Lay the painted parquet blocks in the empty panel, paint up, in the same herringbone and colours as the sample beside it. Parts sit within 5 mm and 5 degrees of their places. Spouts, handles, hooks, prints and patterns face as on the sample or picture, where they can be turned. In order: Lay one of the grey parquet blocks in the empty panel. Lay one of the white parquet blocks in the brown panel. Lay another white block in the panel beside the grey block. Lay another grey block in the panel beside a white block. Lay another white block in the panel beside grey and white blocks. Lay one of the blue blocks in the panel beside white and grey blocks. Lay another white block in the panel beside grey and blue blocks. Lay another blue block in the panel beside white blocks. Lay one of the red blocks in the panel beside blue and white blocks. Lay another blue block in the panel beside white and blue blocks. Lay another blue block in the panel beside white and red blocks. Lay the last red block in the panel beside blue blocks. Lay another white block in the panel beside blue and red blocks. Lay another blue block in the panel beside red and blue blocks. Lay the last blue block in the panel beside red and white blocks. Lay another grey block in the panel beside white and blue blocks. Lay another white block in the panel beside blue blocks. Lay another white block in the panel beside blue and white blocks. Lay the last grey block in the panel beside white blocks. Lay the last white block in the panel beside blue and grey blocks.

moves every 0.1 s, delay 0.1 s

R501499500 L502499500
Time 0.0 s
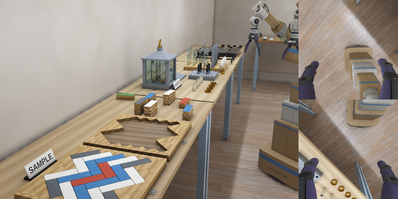C517 R702600875500600500547500411126t500426646i500574647e727520925 L742599787500600500454500589126t500575646i500426647e798521781

R502496501e497502497 L502496500
R502490501e492502498 L502490501e498493502
R501482500e490498498 L501482501e498486502
R501476500e491493497 L501476501e498481503
R502472501e496486496 L502472500e498479505
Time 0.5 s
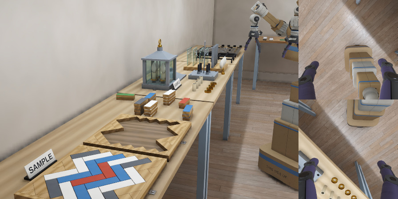C517 R702594875500600500546500411126t500426646i500574647e724519925 L742594787500600500454500589126t500575646i500426647e798517781

R502474501e500482496 L502474500e498480504
R502478500e501481496 L502478500e497482503
R502480500e500481496 L502480500e497483502
R501480500e500481497 L501480500e497482502
R501483500e499483497 L501484501e497484500
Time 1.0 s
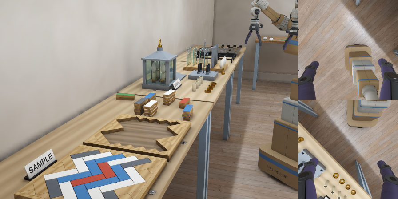C517 R702581875500600500547500411126t500426646i500574647e724509925 L742581787500600500454500589126t500575646i500426647e798506782

R502490500e498489498 L502491501e497490498
hold
hold
hold
hold
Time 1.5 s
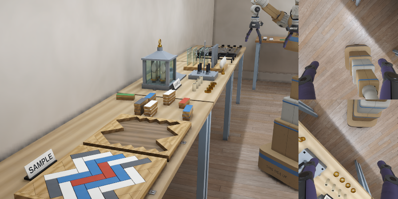C517 R702578875500600500546500411126t500426646i500574647e723504925 L742578787500600500454500589126t500575646i500426647e797500781

hold
hold
B501501500
B503502500
R501499500 B505502500
B506503500
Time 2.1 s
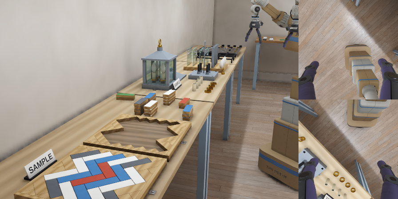C517 R702578875500600500546500411126t500426646i500574647e723504924 L741578786500600500454500589126t500575646i500426647e797500781

B508504501
B509505501
B510505501
B512506500
B514507500
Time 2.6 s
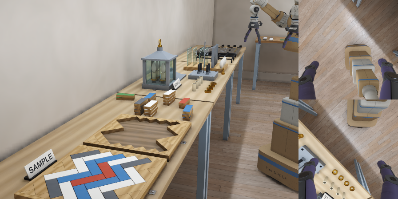C517 R698578870500600500547500412126t500426646i500574647e720504920 L738578782500600500453500589126t500575646i500426647e794500777

B515508501
B516508501
B518509501
B520510501
B520510501
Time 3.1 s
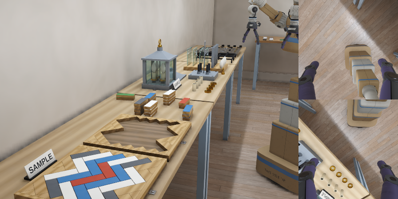C517 R693578862500600500547500412126t500426646i500574647e714504912 L733578774500600500453500588126t500575646i500426647e789500769

B522511501
B524512501
B525513502
B525513502
B526514501
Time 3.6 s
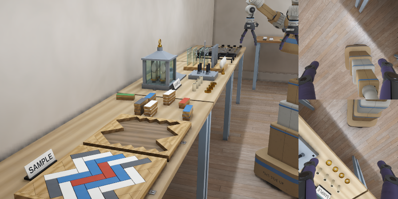C517 R684578849500600500547500412126t500426646i500574647e706504900 L725578761500600500453500588126t500575646i500426647e781500757

B528515501
B530515502
B531515502
B532516502
B533517502
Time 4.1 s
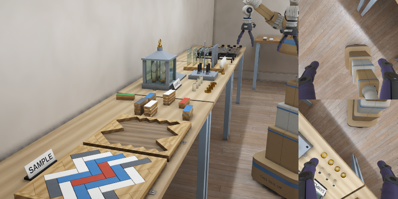C517 R674578833500600500548500412126t500426646i500574647e695504885 L715578746500600500452500588126t500575646i500426647e772500743

B534518502
B535518501
B535518501
B537519502
B538519502
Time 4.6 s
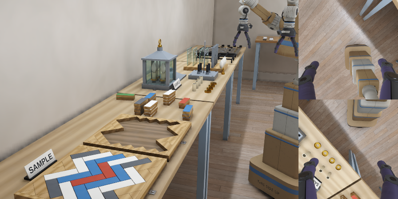C517 R663578817500600500548500413126t500426646i500574647e683504866 L705578729500600500452500588126t500575646i500426647e761500725

B537519502
B539521502
B539521502
B540520503
B541521503
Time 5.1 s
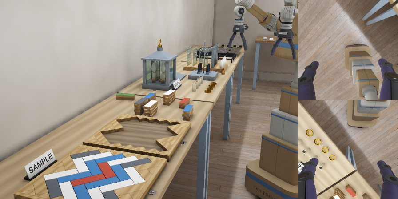C517 R648578793500600500549500413126t500426646i500574647e669504845 L691578706500600500451500587126t500575646i500426647e748500704

B541521502
B542521502
B543522502
B544523502
B545523503
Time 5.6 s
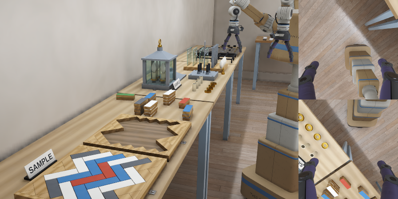C517 R634578771500600500550500413126t500426646i500574647e655504823 L677578684500600500450500587126t500575646i500426647e735500683

B544523503
B545523502
B545523502
B544523503
B545523503
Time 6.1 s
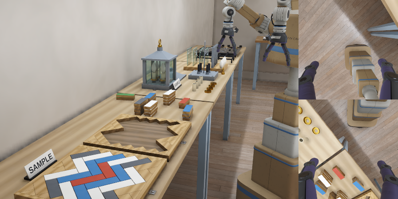C517 R619578746500600500551500414126t500426646i500574647e639504799 L663578660500600500449500586126t500575646i500426647e720500659

B546523502
B546524502
B545524502
B547524503
B545523503
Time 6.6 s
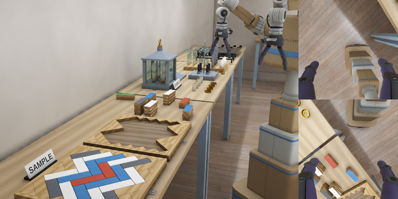C517 R604578720500600500552500414126t500426646i500574647e623504773 L649578635500600500449500586126t500575646i500426647e706500635

B545523502
B545523502
B545523502
B545523503
B544523503
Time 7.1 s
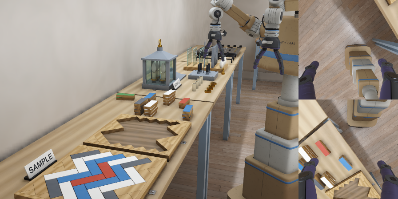C517 R589578695500600500552500415126t500426646i500574647e608504749 L635577610500600500448500585126t500575646i500426647e692500610

B543522502
B543522502
B543522502
B543522502
B543522502
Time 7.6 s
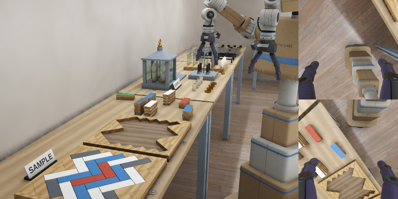C517 R575578671500600500553500415126t500426646i500574647e594504725 L622578586500600500447500585126t500575646i500426647e679500587

B542522503
B540521503
B540520502
B539520502
B539520502
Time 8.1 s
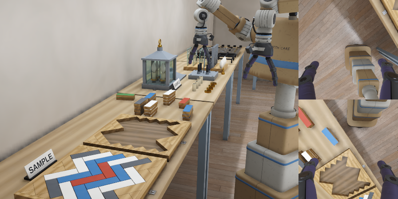C517 R562578648500600500554500416126t500426646i500574647e580504701 L609578564500600500446500584126t500575646i500426647e667500565

B538520502
B537519502
B535518502
B535518502
B534517502
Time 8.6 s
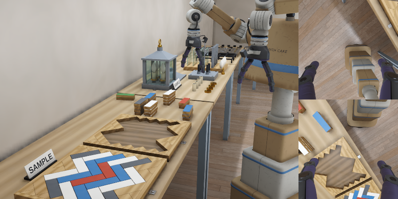C517 R551578627500600500555500416126t500426646i500574647e568504680 L599578543500600500446500584126t500575646i500426647e656500544

B533517502
B532517501
B532516501
B530515502
B528514502
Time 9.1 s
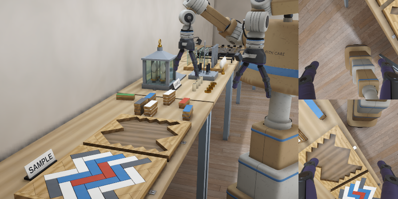C517 R541578609500600500555500417126t500426646i500574647e558504662 L589578525500600500445500584126t500575646i500426647e646500526

B527514501
B526514501
B525513501
B523512501
B522511502
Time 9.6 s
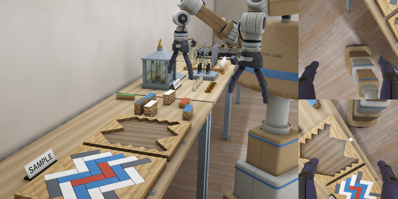C517 R533578594500600500556500417126t500426646i500574647e549504647 L581578510500600500445500583126t500575646i500426647e638500512

B521511502
B520510501
B518509500
B517509501
B515508501
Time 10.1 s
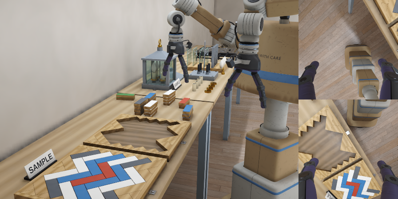C517 R527578582500600500556500417126t500426646i500574647e543504635 L576578499500600500444500583126t500575646i500426647e632500501

B514507501
B513506501
B511506500
B509505500
B508504501
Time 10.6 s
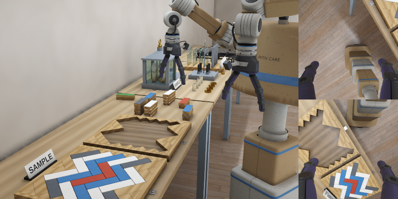C517 R523578575500600500556500417126t500426646i500574647e539504627 L572578492500600500444500583126t500575646i500426647e629500493

B507503501
B505503500
B503502500
B502501500
hold
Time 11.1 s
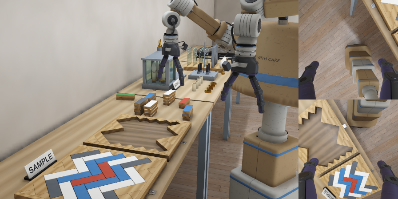C517 R521578572500600500556500417126t500426646i500574647e537504624 L571578489500600500444500583126t500575646i500426647e627500490

hold
hold
hold
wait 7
R501503504t500502500i500498500
R500508508500499500500t500512500i500488500e497502505
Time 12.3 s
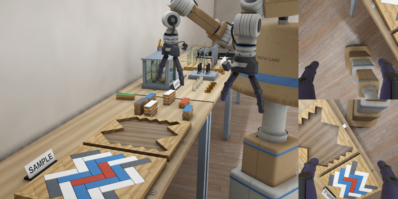C517 R521578572500600500556500417126t500426646i500574647e537504624 L571578489500600500444500583126t500575646i500426647e627500490

R498516514500497500500e496501511
R496524520500496500500t500510499i500489499e494503516
R494532526500496500500t500507499i500490499e489511521
R493537531500495500500t500506500i500489500e485519524
R493540532499494500500t500506500i500488500
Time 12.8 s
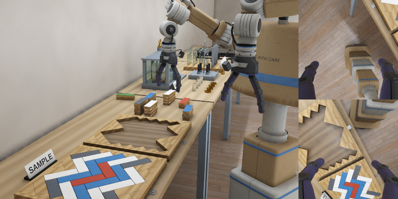C517 R519590581500600501561500420102t500440646i500558647e533506632 L571578489500600500444500583126t500575646i500426647e627500490

R493540532499494500500t500506500i500487498
R492541533500494501500t500507500i500488494
R492540532500495501500t500508500i500487488
R493539531500495500500t500508500i500488486e491530522
R493539533500494500500t500508496i500496493e493532524
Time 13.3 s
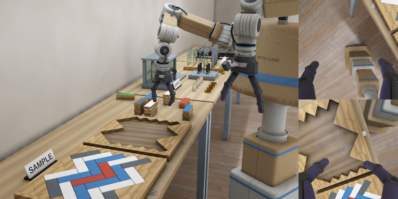C517 R514613599500600500569500428072t500450646i500539641e526520646 L571578489500600500444500583126t500575646i500426647e627500490

R491534537500494501500t500508493i500497495e497530527
R490530541500495501500t500509490i500498498e501528532
R489523545500495501500t500511488i500501500e505524535
R489515547500494501500t500511496i500493497e509519535
R488508549500494500500t500498502i500499499e513515537
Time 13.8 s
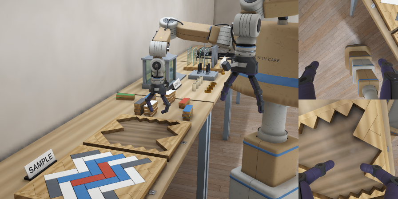C517 R509632620500600500576500435050t500465636i500531631e526535664 L571578489500600500444500583126t500575646i500426647e627500490

R488502551500494500500t500498499e515511532
R487498551501494501500t500500495e516505531
R487496550501494501500t500505496i500495498e515502526
R488496550501495500500t500509498i500485494
R487496550500495501500t500500499i500501500
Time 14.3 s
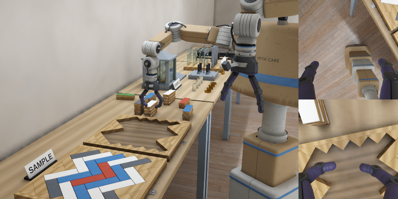C517 R502634649500600500583499445044t500469631i500529630e536541683 L571578489500600500444500583126t500575646i500426647e627501490

R487497551501494501500
R487496551501494501500i500509504
R487496551501494500500
R487496550501494500500i500502501
R487496548501494501500
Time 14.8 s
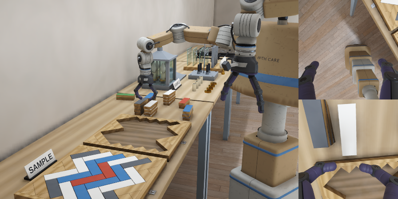C517 R494633677501600499589499454044t500469630i500529631e542543691 L571578489500600500444500583126t500575646i500426647e627501490

R488496546501494501500
R490499538501496501500
R492502528501497501500
R495504517
R499505507
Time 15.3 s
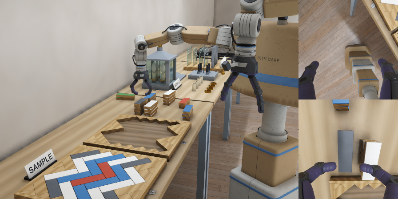C517 R488633700501600499592499461045t500469630i500530631e537544686 L571578489500600500444500583126t500575646i500426647e627501489

R501503502
hold
hold
hold
hold
R503497498
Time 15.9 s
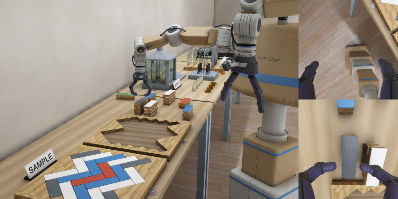C517 R487635702500600500592500462045t500469630i500530631e536546684 L571578489500600500444500583126t500575646i500426647e627500489

R504496498
R504496498
hold
hold
hold
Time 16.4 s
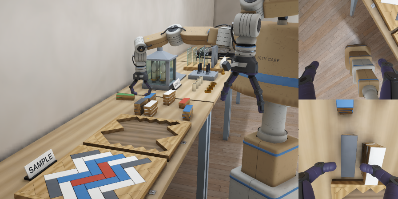C517 R488635702500600500592500462045t500469630i500530631e537545685 L571578489500600500444500583126t500575646i500426647e627501490

R503503499
R503509499
R503513499e496512494
R503515499e496514493
R503513499e497511494
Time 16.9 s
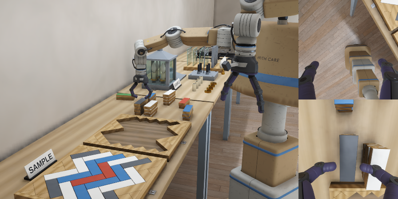C517 R488640702500600500592500462045t500469630i500530631e536548684 L571578489500600500444500583126t500575646i500426647e627500489

R502508499
R502503500
hold
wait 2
Rt500503500i500495500
hold
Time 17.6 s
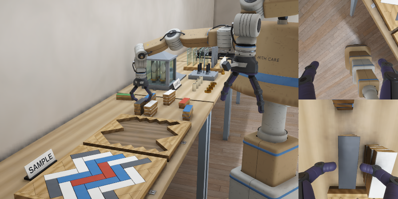C517 R488644702500600500592500462045t500469630i500530631e536551683 L571578489500600500444500583126t500575646i500426647e627500489

Rt500507500i500495500
Ri500495500
Ri500495500
Rt500499499i500497499
Rt500501498i500494497
Ri500495497
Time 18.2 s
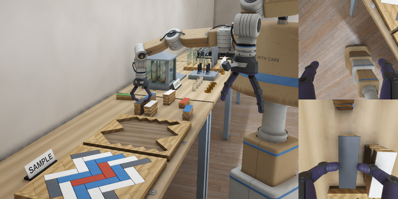C517 R488644702500600500592500462034t500474630i500524631e536551683 L571578489500600500444500583126t500575646i500426647e627500489

R502495499t500504499i500495498
R502490499i500495499
R504483494501499500500t500505499i500494499
R505476485501497500500t500505498i500492497
R508477472500495500500t500506498i500491496
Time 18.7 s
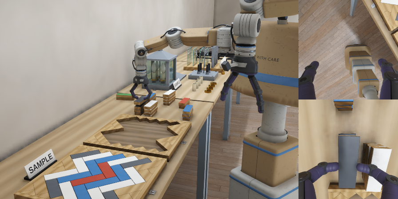C517 R488640701500600500593500462033t500474630i500524631e537549685 L571578489500600500444500583126t500575646i500426647e627500489

R510486457499492500500t500507498i500490496
R511494448500491500500t500507497i500489495
R511498446500491500500
R511499445499490499500t500508496i500487494
R511499445499490499500
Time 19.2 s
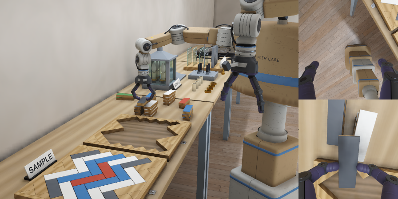C517 R492634675499600501598501478032t500475630i500524631e541545690 L571578489500600500444500583126t500575646i500426647e627500489

R511499446499490499500t500509496i500485494
R511500446499490500500
R511502446500490500500e482498474
R511503447499491499500e482496469
R511503447499491500500e482498467
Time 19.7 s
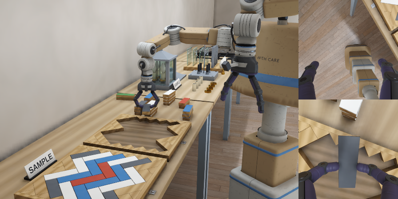C517 R497636645500600501600500497032t500474630i500523631e533544680 L571578489500600500444500583126t500575646i500426647e627501490

R511504447500490500500e483503463
R511505446500490500500e484506459
R511504447499491500500e486504458
R510503447499491500500
R510504447499490500500
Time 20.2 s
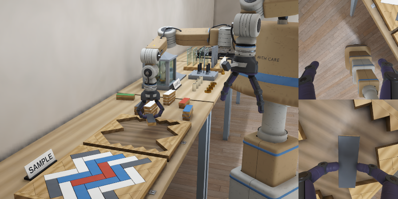C517 R501639615500600500599500515032t500474631i500523631e524545660 L571577489500600500444500583126t500575646i500426647e627500489

R511504448500490500500
R511504446500490500500
R510504447499491500500
R510503449499491500500
R509504456500492501500
